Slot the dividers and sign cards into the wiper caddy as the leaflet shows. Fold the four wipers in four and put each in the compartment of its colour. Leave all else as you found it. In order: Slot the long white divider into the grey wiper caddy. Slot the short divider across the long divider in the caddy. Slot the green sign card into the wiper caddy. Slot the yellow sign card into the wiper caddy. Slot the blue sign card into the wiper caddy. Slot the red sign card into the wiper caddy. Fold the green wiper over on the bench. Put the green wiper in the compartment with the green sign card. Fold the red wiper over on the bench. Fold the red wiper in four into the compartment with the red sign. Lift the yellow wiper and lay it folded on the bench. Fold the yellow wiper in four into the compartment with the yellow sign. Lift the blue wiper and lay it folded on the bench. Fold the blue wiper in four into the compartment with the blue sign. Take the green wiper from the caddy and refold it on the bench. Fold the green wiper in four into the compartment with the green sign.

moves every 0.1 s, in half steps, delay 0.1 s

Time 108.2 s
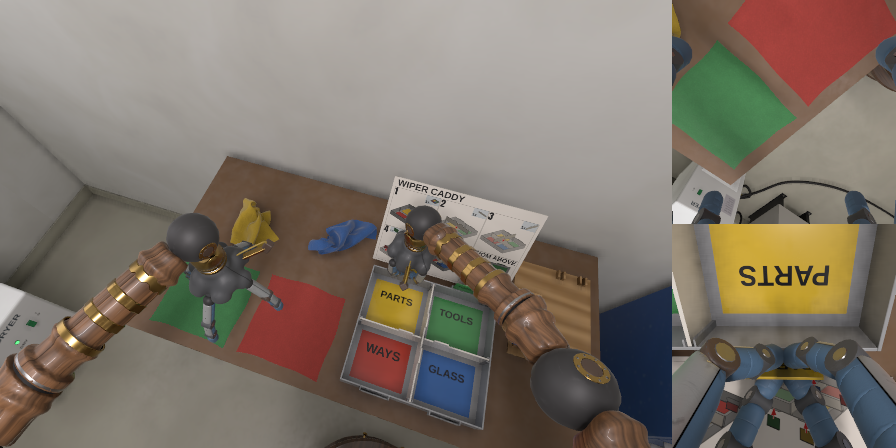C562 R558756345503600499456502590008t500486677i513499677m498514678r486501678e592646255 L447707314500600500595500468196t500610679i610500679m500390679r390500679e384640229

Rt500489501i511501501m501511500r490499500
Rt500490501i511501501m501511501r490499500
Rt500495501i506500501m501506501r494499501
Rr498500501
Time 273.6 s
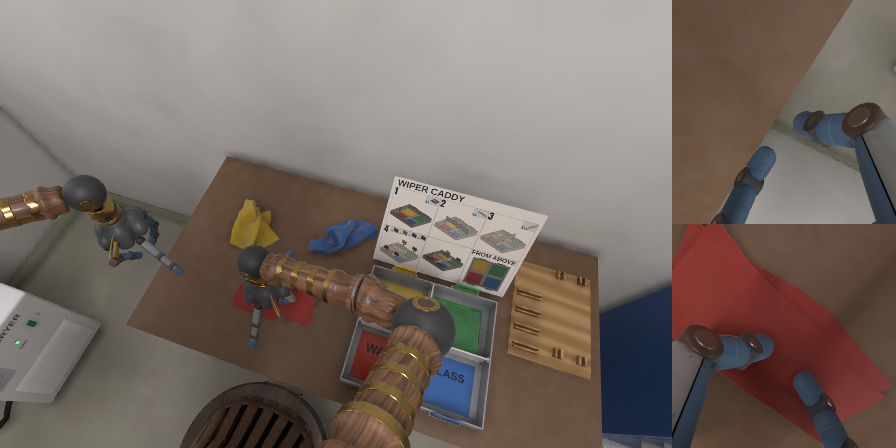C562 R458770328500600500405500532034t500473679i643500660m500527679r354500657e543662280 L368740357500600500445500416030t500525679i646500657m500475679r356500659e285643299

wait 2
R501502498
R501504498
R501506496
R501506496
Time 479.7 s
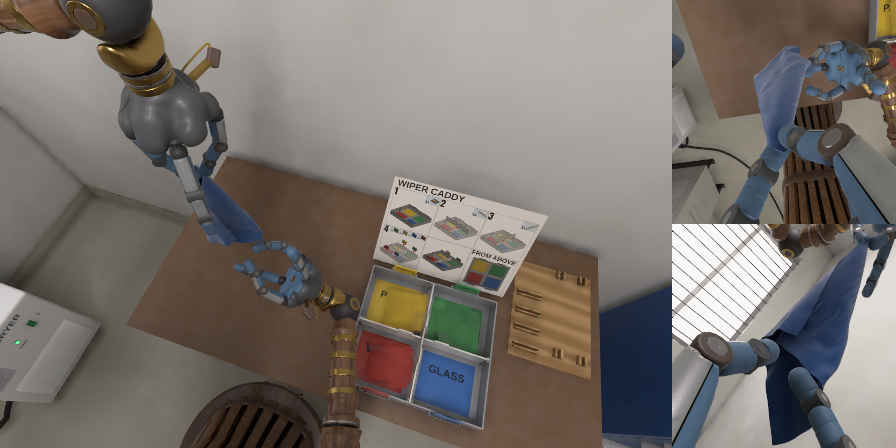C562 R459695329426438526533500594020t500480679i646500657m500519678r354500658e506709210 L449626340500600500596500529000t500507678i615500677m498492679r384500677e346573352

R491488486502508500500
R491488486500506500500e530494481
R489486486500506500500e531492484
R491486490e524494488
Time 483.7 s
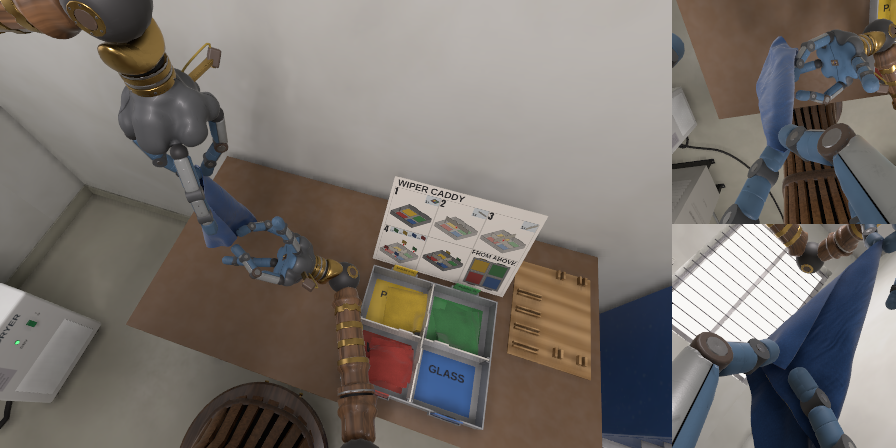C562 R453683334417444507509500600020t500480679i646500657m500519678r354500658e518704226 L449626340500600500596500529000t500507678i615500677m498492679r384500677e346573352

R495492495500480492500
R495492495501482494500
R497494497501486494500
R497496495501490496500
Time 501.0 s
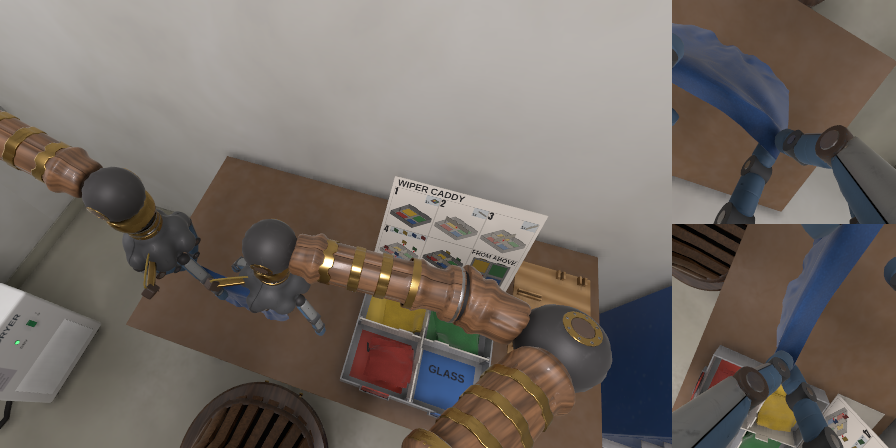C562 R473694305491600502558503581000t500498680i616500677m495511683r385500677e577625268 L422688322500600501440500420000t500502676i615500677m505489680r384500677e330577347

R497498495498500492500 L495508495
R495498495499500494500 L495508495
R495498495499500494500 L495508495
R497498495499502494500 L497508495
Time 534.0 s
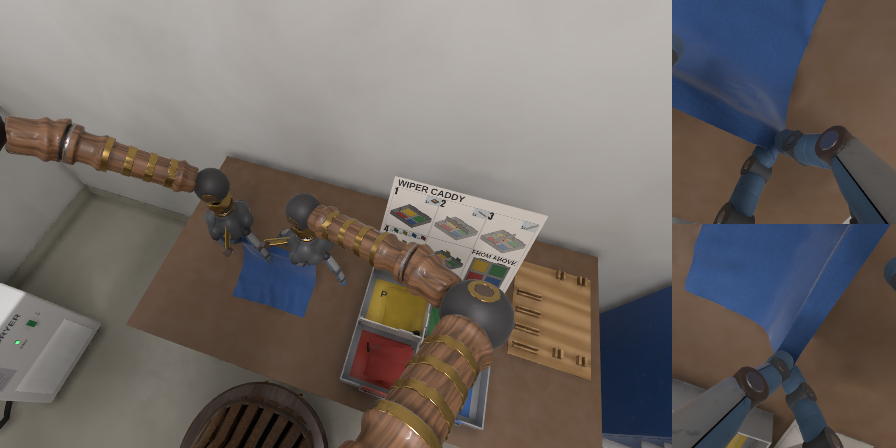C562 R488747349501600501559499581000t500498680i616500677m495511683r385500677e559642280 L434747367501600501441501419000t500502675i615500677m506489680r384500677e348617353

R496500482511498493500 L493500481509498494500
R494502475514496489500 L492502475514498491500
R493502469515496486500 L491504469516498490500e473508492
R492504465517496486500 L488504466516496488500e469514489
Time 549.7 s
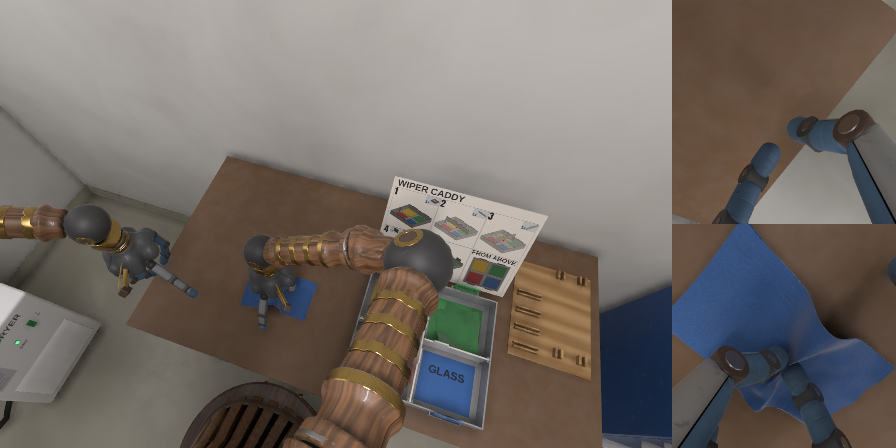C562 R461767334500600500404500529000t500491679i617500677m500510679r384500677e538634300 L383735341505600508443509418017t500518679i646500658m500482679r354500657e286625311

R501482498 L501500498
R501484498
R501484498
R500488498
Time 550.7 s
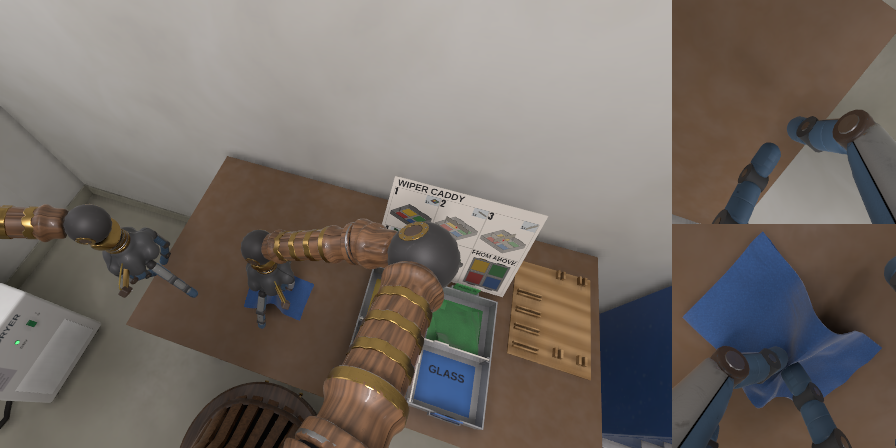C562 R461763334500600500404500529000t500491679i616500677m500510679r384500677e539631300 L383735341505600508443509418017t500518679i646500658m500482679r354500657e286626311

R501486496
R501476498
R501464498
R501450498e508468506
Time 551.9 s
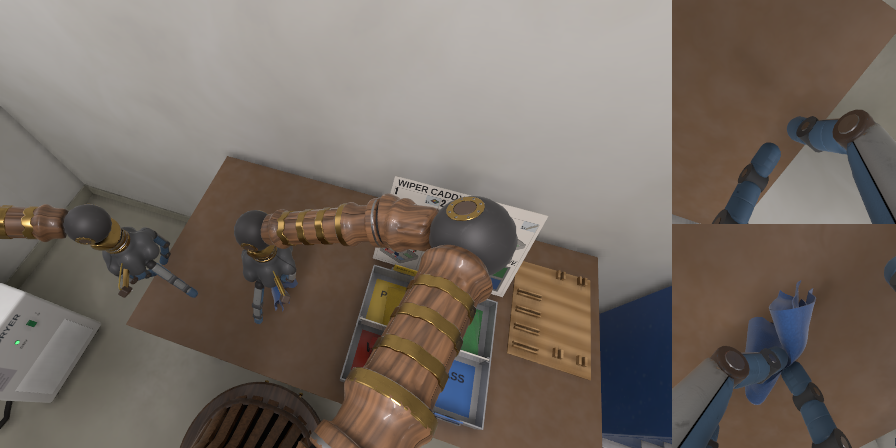C562 R468731328500600501405500532000t500491679i616500677m500510679r384500677e554609296 L383735341505600508443509418017t500518679i646500658m500482679r354500657e286626311

R551468453
R551468453e543462465
R551468453
R551470453
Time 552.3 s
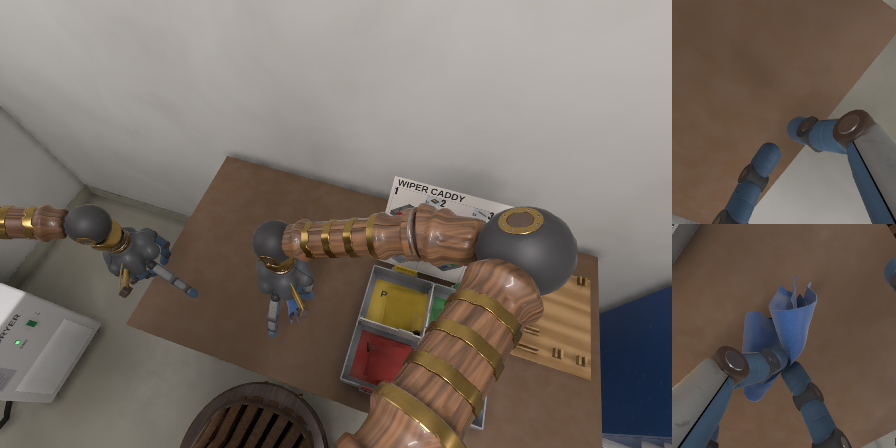C562 R479723318500600501405499532000t500491679i616500677m500510679r384500677e565601288 L383735341505600508443509418017t500518679i646500658m500482679r354500657e286626311

R553470453
R555472454
R557476456e540464450
R560482459e537466448
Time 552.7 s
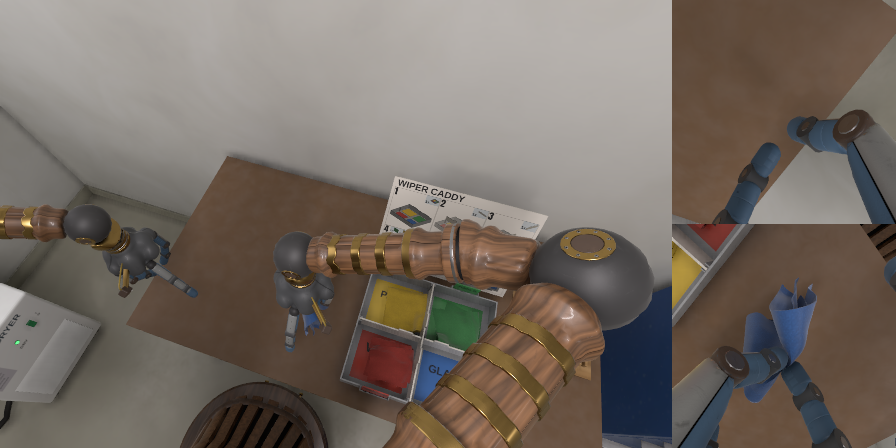C562 R491718309500600501405499532000t500491679i616500677m500510679r384500677e575594276 L383735341505600508443509418017t500518679i646500658m500482679r354500657e286626311

R563486463e538466444
R565490462
R568494466
R568496468
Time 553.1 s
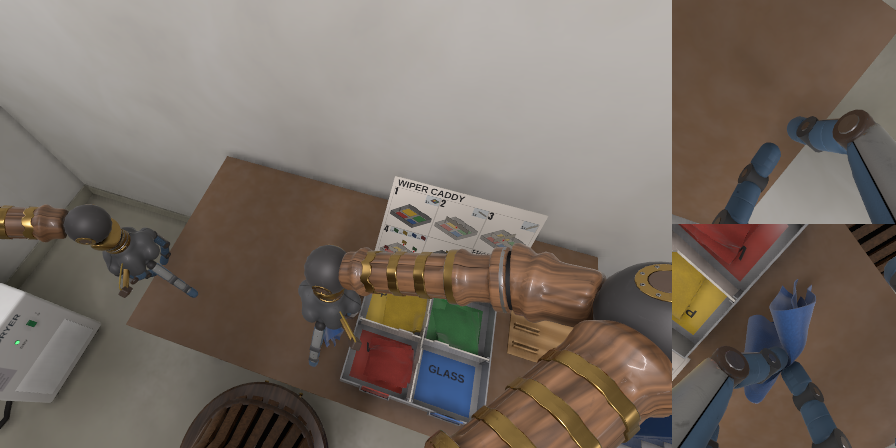C562 R506715301500600501405500532000t500491679i616500677m500510679r384500677e584587262 L383735341505600508443509418017t500518679i646500658m500482679r354500657e286626311

R569498469
R569500469e520470446
R569500469e516472447
R567500470e519474442
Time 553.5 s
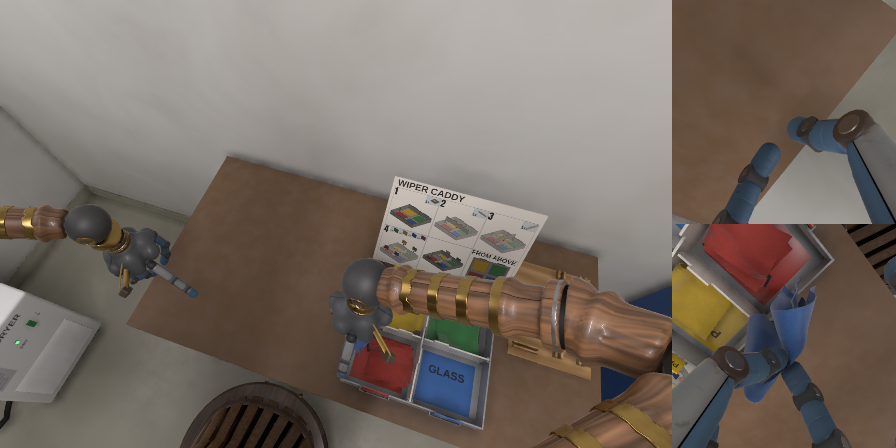C562 R521715295500600501405500531000t500491679i616500677m500510679r384500677e590581248 L383735341505600508443509418017t500518679i646500658m500482679r354500657e286626311

R567498470e517478441
R566498468e523504423
R563500469e523512421
R539500481e510508456
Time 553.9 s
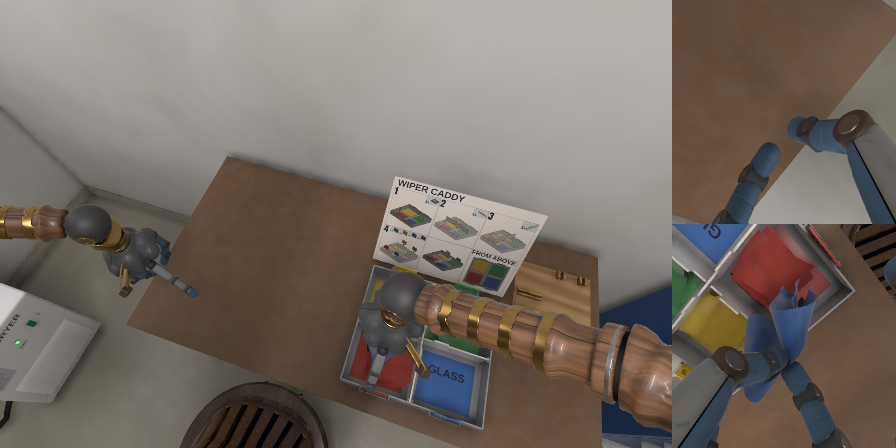C562 R536715289500600501405499532000t500491679i616500677m500510679r384500677e595580231 L383735341505600508443509418017t500518679i646500658m500482679r354500657e286626311

R513500495
hold
hold
hold
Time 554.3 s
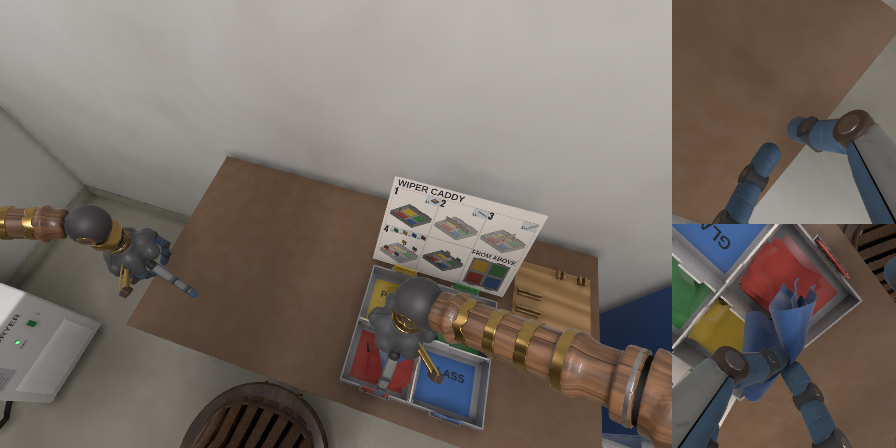C562 R538715288500600501405500532000t500491679i616500677m500510679r384500677e595580229 L383735341505600508443509418017t500518679i646500658m500482679r354500657e286626311

hold
R499498496
R497498497
hold
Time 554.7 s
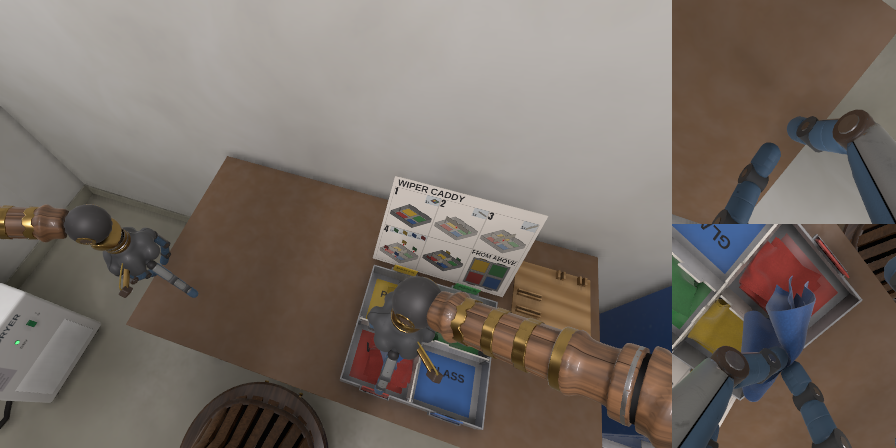C562 R538715288500600501405500532000t500491679i616500677m500510679r384500677e595580229 L383735340505600508443509418017t500518679i646500658m500482679r354500657e286626311

hold
hold
hold
hold
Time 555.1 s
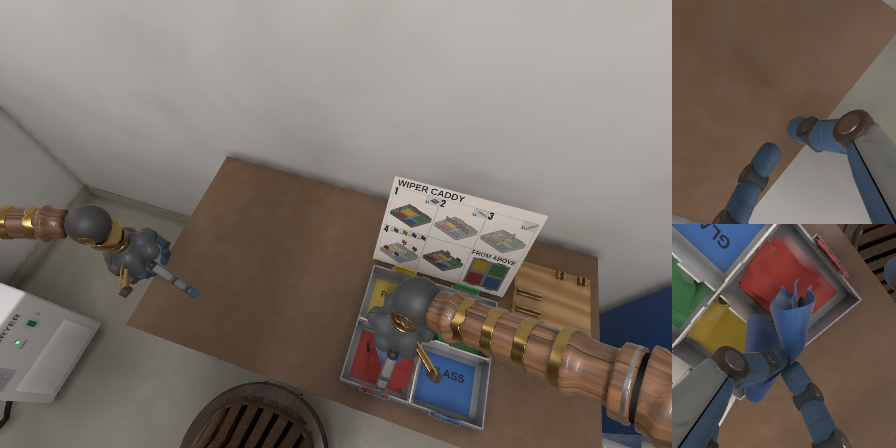C562 R538715288500600501405500532000t500491679i616500677m500510679r384500677e595580229 L383735341505600508443509418017t500518679i646500658m500482679r354500657e286626311

R529498483
R559498472
R570500467e509504426
R570500467e509512424
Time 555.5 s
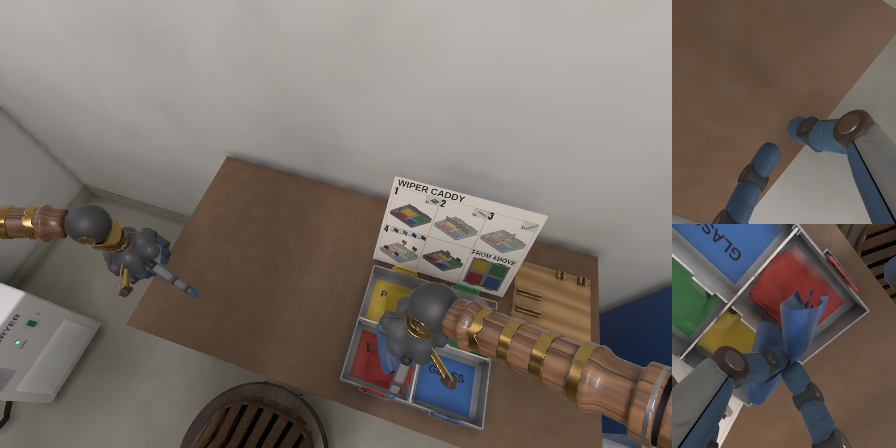C562 R548715284500600501405500532000t500491679i616500677m500510679r384500677e596579219 L383735341505600508443509418017t500518679i646500658m500482679r354500657e286626311

R568500468
R567498472
R565498472e501510434
R567498472e500520430
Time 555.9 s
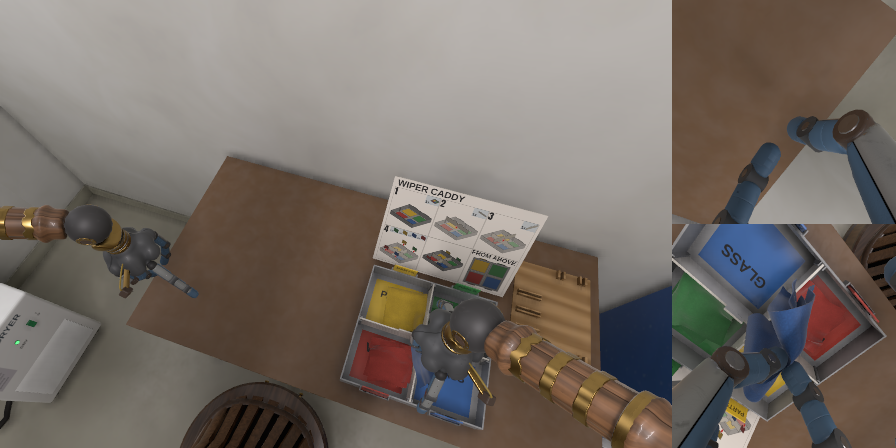C562 R564715278500600501405499531000t500491679i616500677m500510679r384500677e597579203 L384735341505600508443509418017t500518679i646500658m500482679r354500657e286626311

R566500468
R566500468
R567498470
R567498470
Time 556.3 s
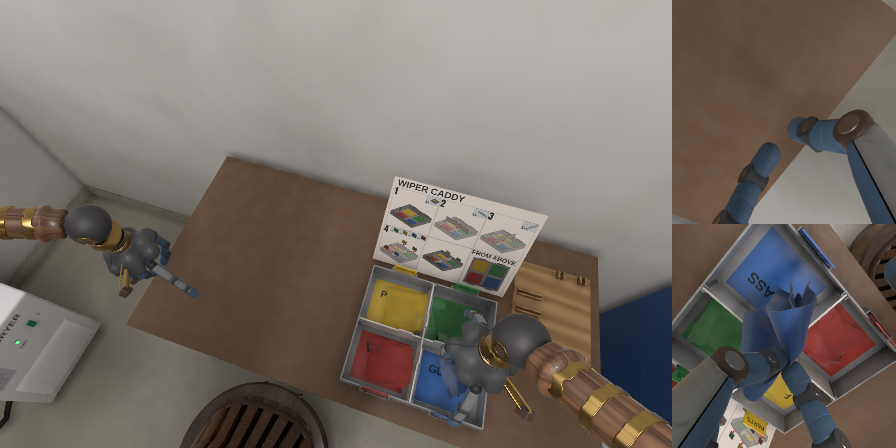C562 R579715272499600501405499532000t500491679i616500677m500510679r384500677e596579192 L384735340505600508443509418017t500518679i646500658m500482679r354500657e286626311

R567498470500500498500e494492475
R567498470e495492479
R565498470e495498481
R565500470e496502474
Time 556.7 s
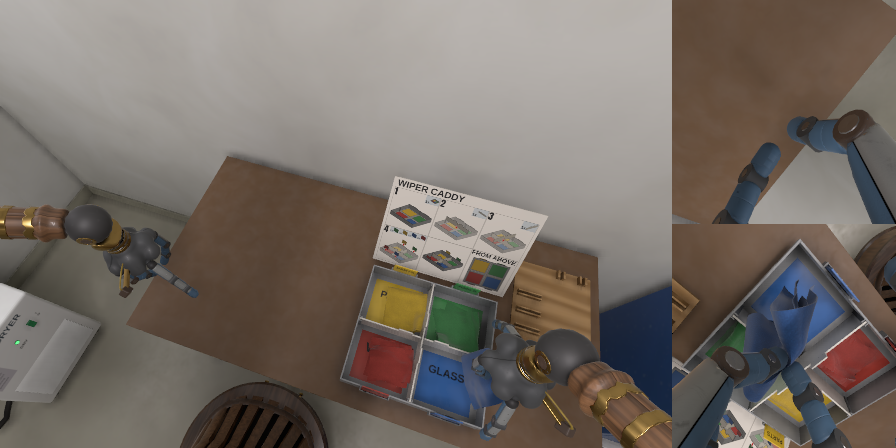C562 R594715265500600500405500531000t500491679i616500677m500510679r384500677e595577186 L384735341505600508443509418017t500518679i646500658m500482679r354500657e286626311

R565500470e496508476
R567500470e496504482
R565506470
R563512471
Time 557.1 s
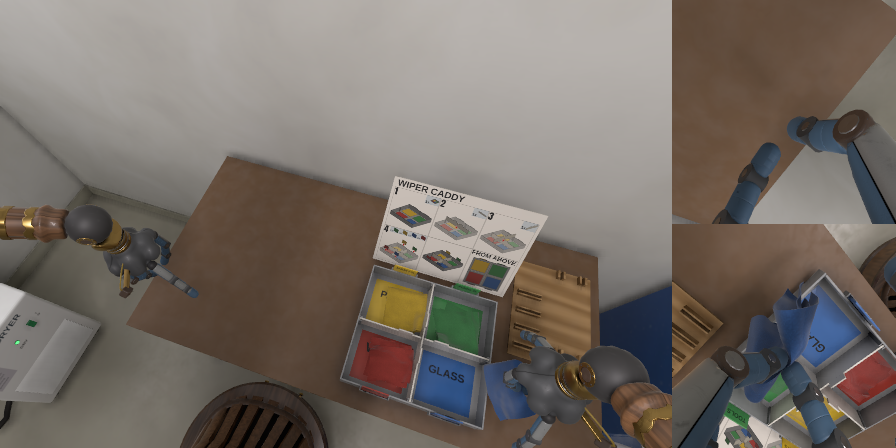C562 R610716259500600500405500531000t500491679i616500677m500510679r384500677e594579180 L384735340505600508443509418017t500518679i646500658m500482679r354500657e286626311

R560522474
R556532477e506538501
R552542477e508542508
R547548481e505542505
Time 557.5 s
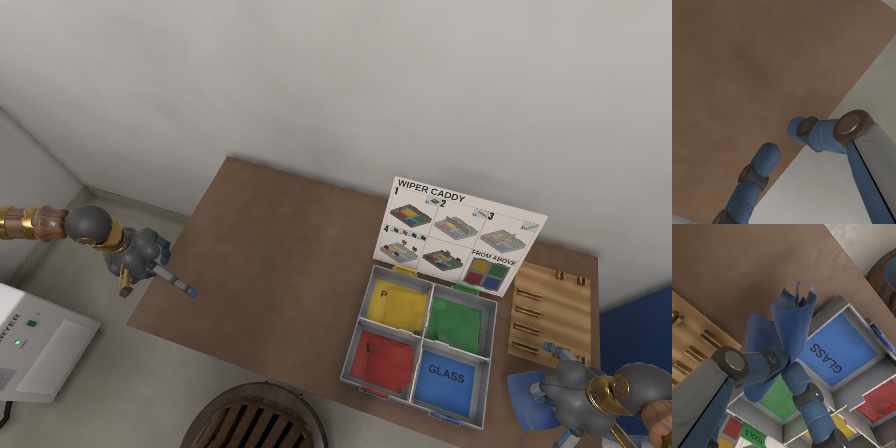C562 R623724254499600500405499531000t500491679i616500677m500510679r384500677e594587179 L384735340505600508443509418017t500518679i646500658m500482679r354500657e286626311

R541548482e506548509
R535542484e504540507
R528534487e504534509 Le502504501
R521526491e504528507
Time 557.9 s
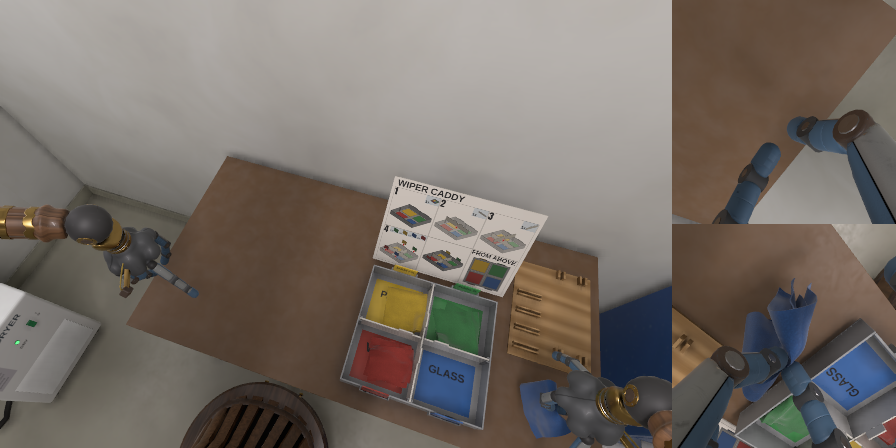C562 R632734251499600500405499532000t500491679i616500677m500510679r384500677e595597179 L384735340505600508443509418017t500518679i646500658m500482679r354500657e286626311

R515514494
R507510494
hold
hold
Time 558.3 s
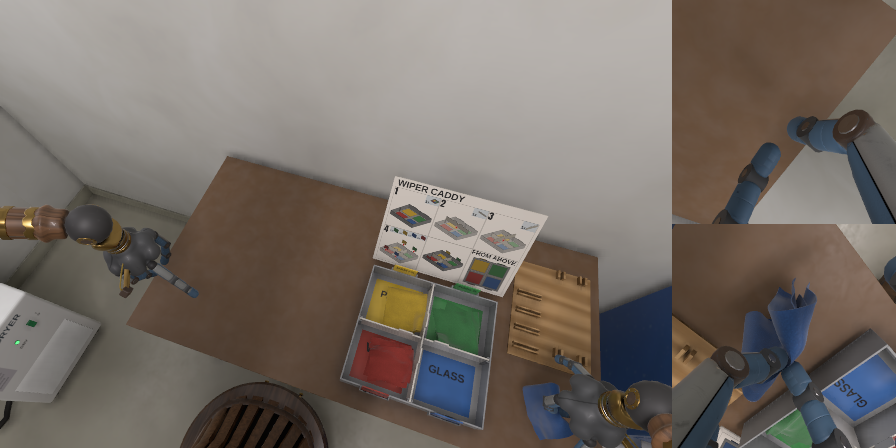C562 R635737250500600500405500532000t500491679i616500677m500510679r384500677e595599180 L384735340505600508443509418017t500518679i646500658m500482679r354500657e286626311

hold
hold
hold
R498496500
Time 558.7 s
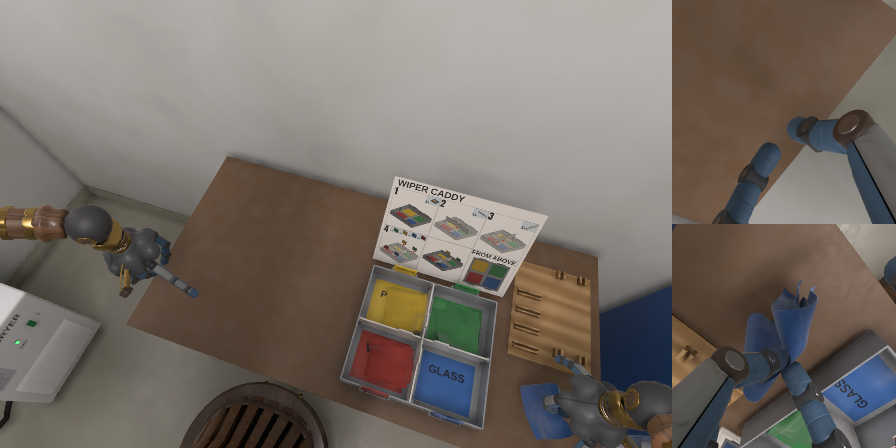C562 R635737250500600500405500532000t500491679i616500677m500510679r384500677e595599180 L384735340505600508443509418017t500518679i646500658m500482679r354500657e286626311

hold
hold
hold
hold
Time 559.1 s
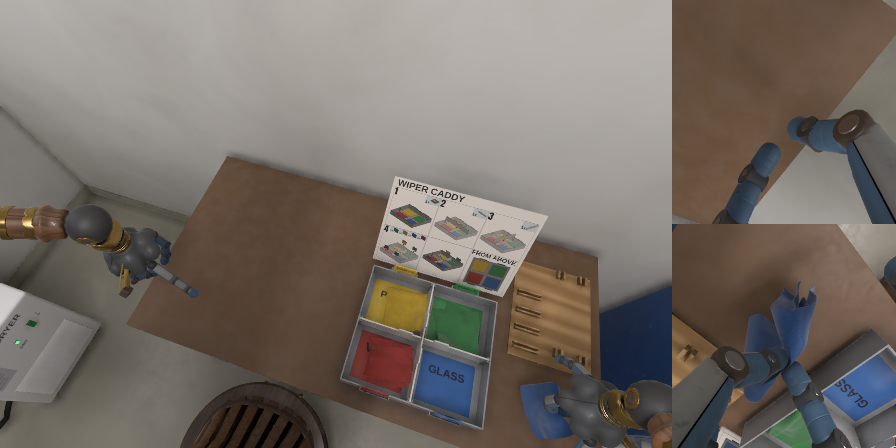C562 R635737250500600500405500532000t500491679i616500677m500510679r384500677e595599180 L384735340505600508443509418017t500518679i646500658m500482679r354500657e286626311

hold
hold
hold
hold
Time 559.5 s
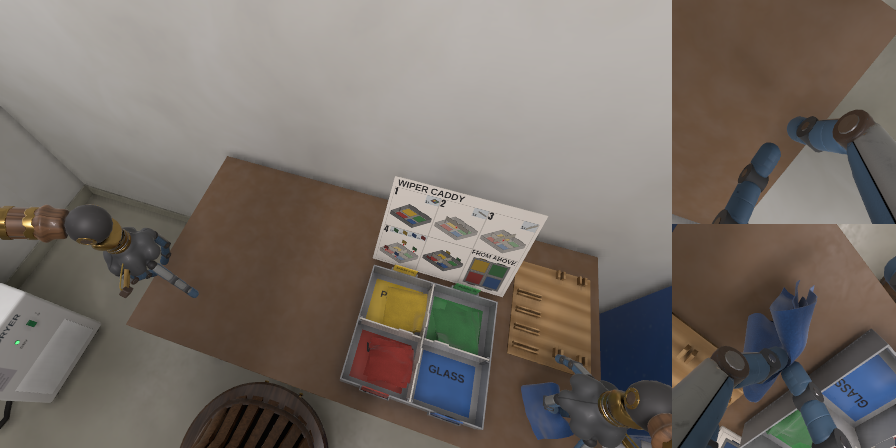C562 R635737250500600500405500532000t500491679i616500677m500510679r384500677e595599180 L384735340505600508443509418017t500518679i646500658m500482679r354500657e286626311

hold
hold
hold
hold
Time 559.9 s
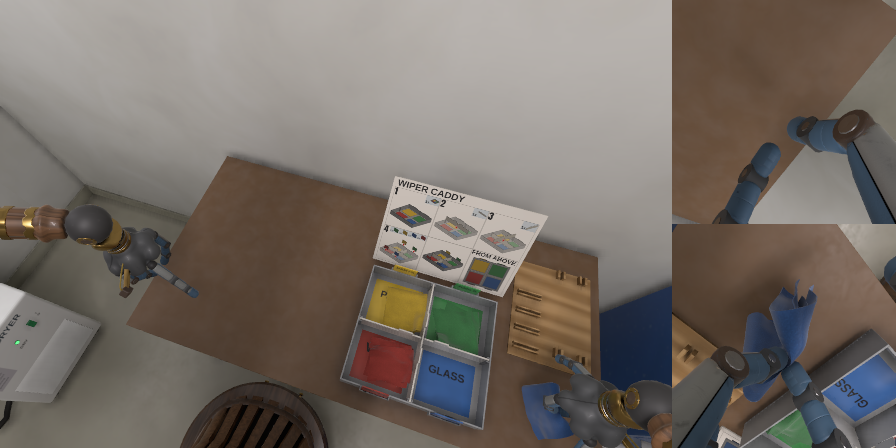C562 R635737250500600500405500532000t500491679i616500677m500510679r384500677e595599180 L384735340505600508443509418017t500518679i646500658m500482679r354500657e286626311

hold
hold
hold
R496500499
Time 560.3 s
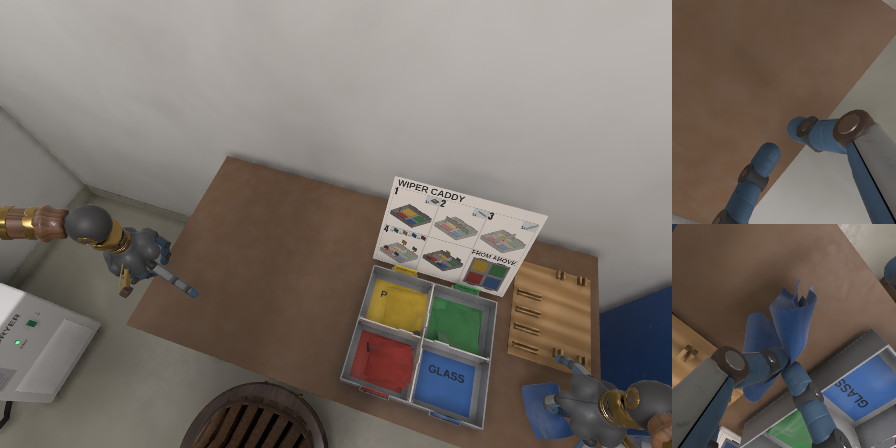C562 R635737250500600500405500532000t500491679i616500677m500510679r384500677e595599180 L384735340505600508443509418017t500518679i646500658m500482679r354500657e286626311

R492502502
R488508503
R484514504
R481518505
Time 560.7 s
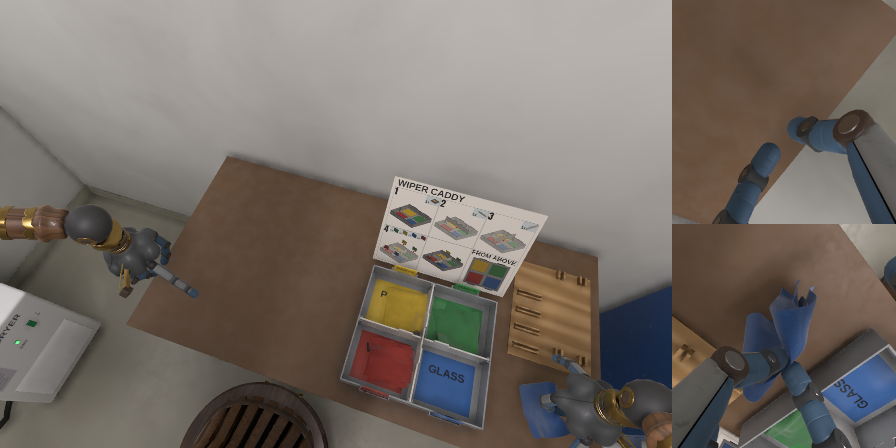C562 R633739251500600500405500531000t500491679i616500677m500510679r384500677e595600181 L384735340505600508443509418017t500518679i646500658m500482679r354500657e286626311

R481518505
R479518505
R475518506e504508516
R475516508e504510516
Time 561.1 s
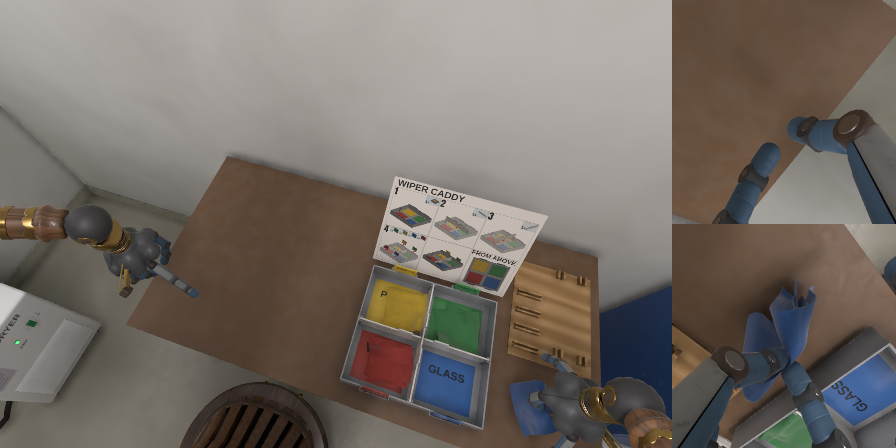C562 R628744253500600500405500532000t500491679i616500677m500510679r384500677e596603182 L384735340505600508443509418017t500518679i646500658m500482679r354500657e286626311

R475514508e498522499
R473514506e496534491
R475514508e497528495
R475514506e499520502
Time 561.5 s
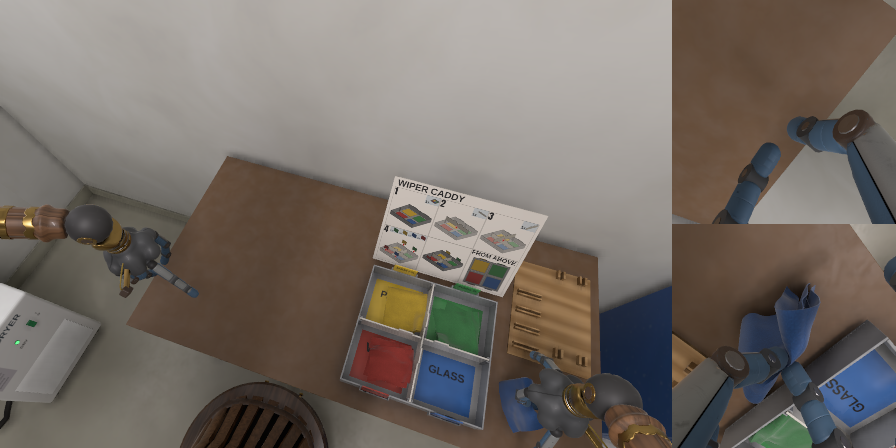C562 R623748255500600500405500532000t500491679i616500677m500510679r384500677e595608181 L384735340505600508443509418017t500518679i646500658m500482679r354500657e286626311

R473512506e502508510
R471514509 Le503500505
R471510509
R473506508
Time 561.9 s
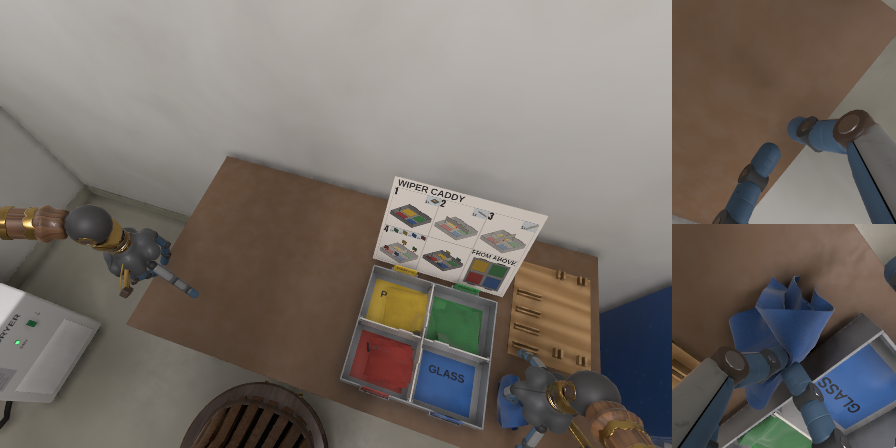C562 R618751257500600500405500532000t500491679i616500677m500510679r384500677e595609183 L384735341505600508443509418017t500518679i646500658m500482679r354500657e286625312

R471508507
R471504509
R469504509
R469504509
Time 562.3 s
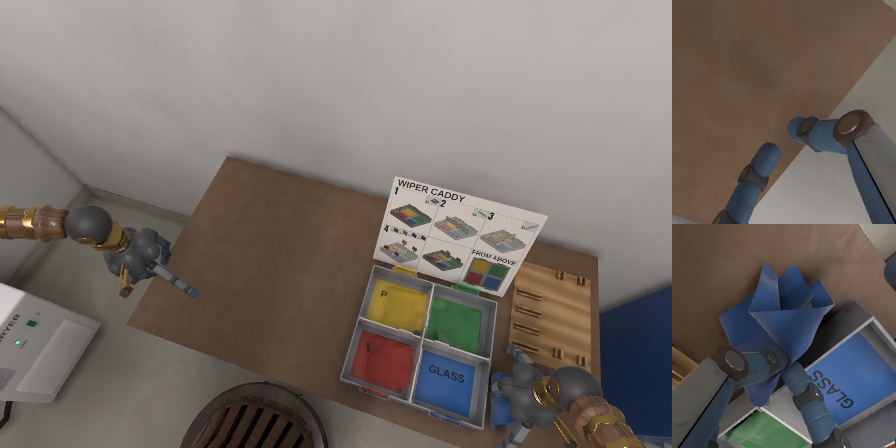C562 R611753259500600500405500532000t500491679i616500677m500510679r384500677e595611184 L384735340505600508443509418017t500518679i646500658m500482679r354500657e286626311

R471502507
R469500507
R469500509
R469500509
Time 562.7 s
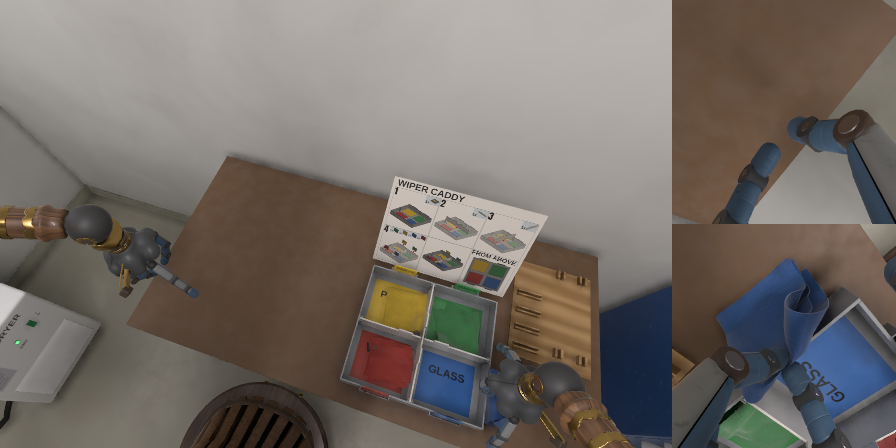C562 R605753261500600500405500532000t500491679i616500677m500510679r384500677e596611185 L384735340505600508443509418017t500518679i646500658m500482679r354500657e286626311

R471500507
R471500507
R469500509e503500512
R469500509e503498514
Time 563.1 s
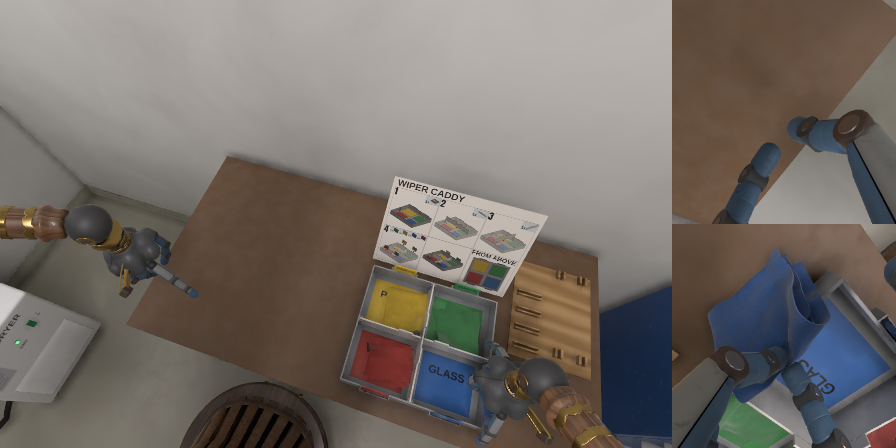C562 R599754263500600501405500532000t500491679i616500677m500510679r384500677e596612186 L384735340505600508443509418017t500518679i646500658m500482679r354500657e286626311

R469498509
R469498509
R469500509
R469498509
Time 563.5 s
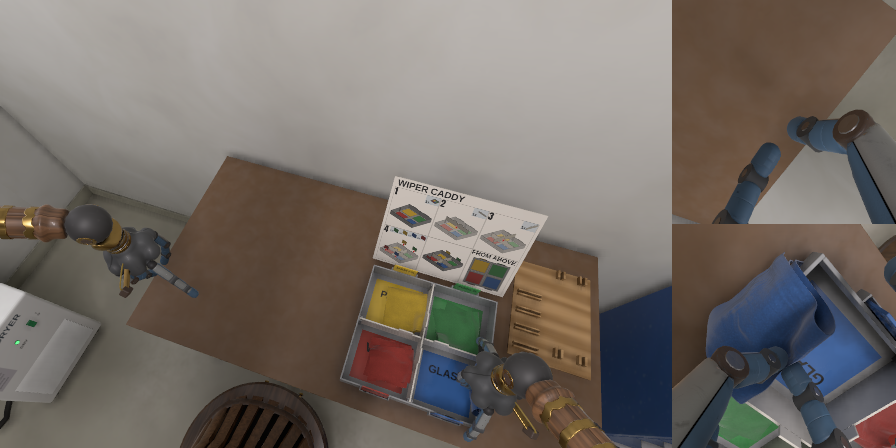C562 R592754265500600500405500532000t500491679i616500677m500510679r384500677e596613188 L384735340505600508443509418017t500518679i646500658m500482679r354500657e286626311

R469498509
R471498509
R469498507
R471498507
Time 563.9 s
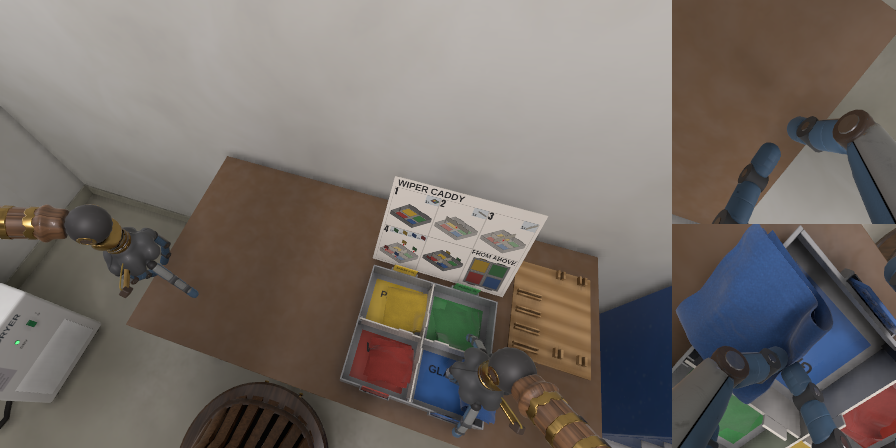C562 R586754267500600500405500532000t500491679i616500677m500510679r384500677e596614189 L384735340505600508443509418017t500518679i646500658m500482679r354500657e286626311

R471500509
R469500509
R469500509
R469498509
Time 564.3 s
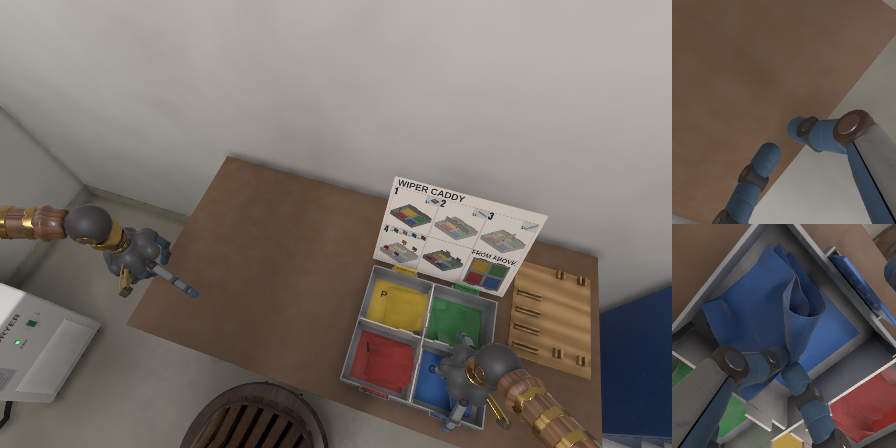C562 R580754269500600500405500532000t500491679i616500677m500510679r384500677e596616191 L384735340505600508443509418017t500518679i646500658m500482679r354500657e286626311

R469498507
R471500507
R471502509
R471504509
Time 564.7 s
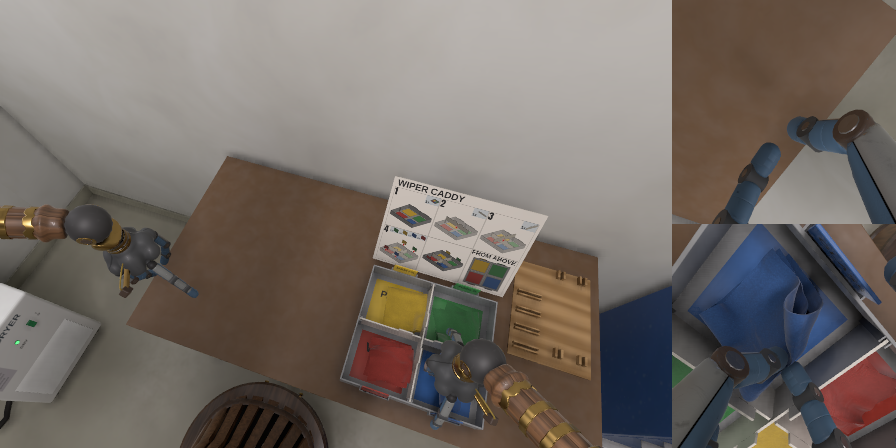C562 R573754271500600500405500532000t500491679i616500677m500510679r384500677e596619193 L384735340505600508443509418017t500518679i646500658m500482679r354500657e286626311

R473508506
R479512505
R484514504
R492512502
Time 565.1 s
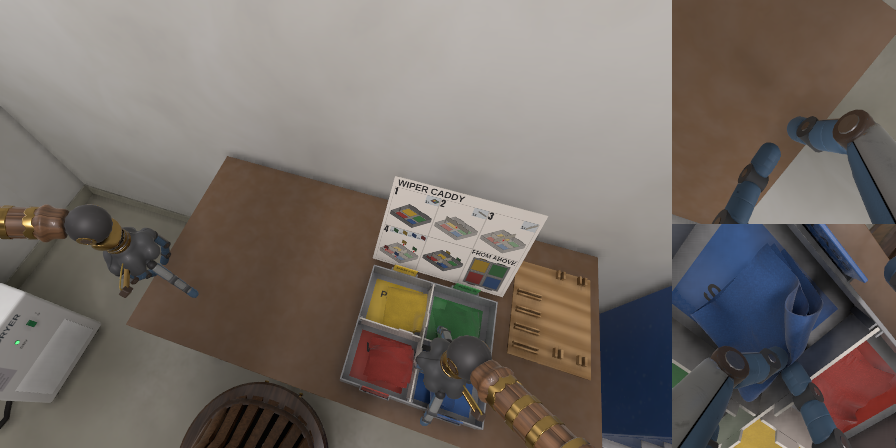C562 R569757273500600500405500531000t500491679i616500677m500510679r384500677e595622195 L384735341505600508443509418017t500518679i646500658m500482679r354500657e286626311

R496508499e495518497
Re496514491
hold
hold
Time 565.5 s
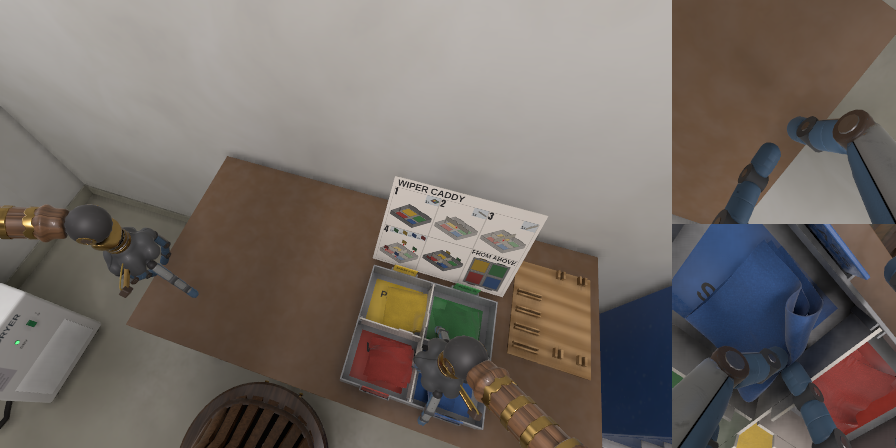C562 R568758273500600501405500532000t500491679i616500677m500510679r384500677e595625194 L384735340505600508443509418017t500518679i646500658m500482679r354500657e286626311

hold
hold
hold
R500500498
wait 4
R500496498t500527480i503500499m500462469r498500499
R500492498t500513489i514500492m500478484r486500492
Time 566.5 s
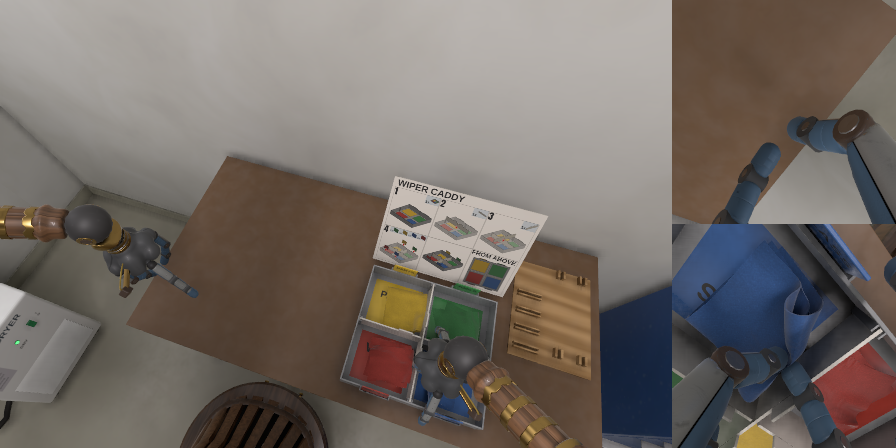C562 R568759273500600500405500532000t500491679i616500677m500510679r384500677e595625194 L384735340505600508443509418017t500518679i646500658m500482679r354500657e286626311

R500492498t500497498i517500490m500499497r479500488
R498492499t500492500i521500487m500508500r479500487
Rt500491501i519500486m500510501r483500487
R500494498r489500491
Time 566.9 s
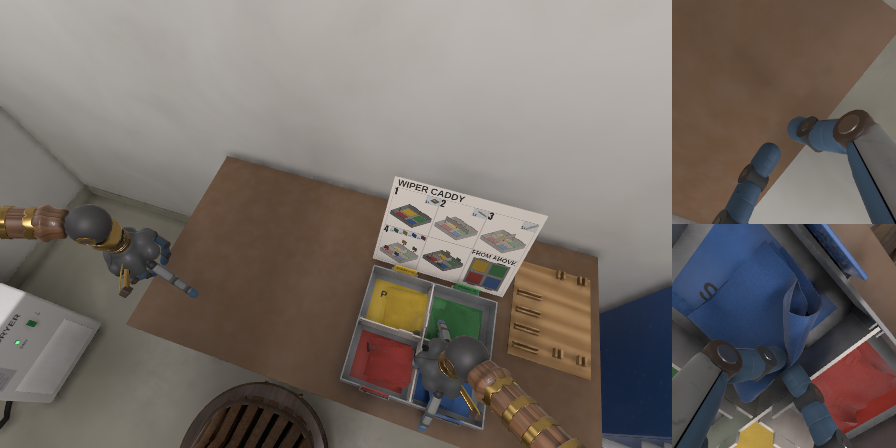C562 R568757273500600500405500532008t500486678i638500665m500513677r362500665e595624194 L384735340505600508443509418017t500518679i646500658m500482679r354500657e286626311

R500492498t500498500m500503501
R500486498i505500496
R498476499t500501500i505500496
R498464499
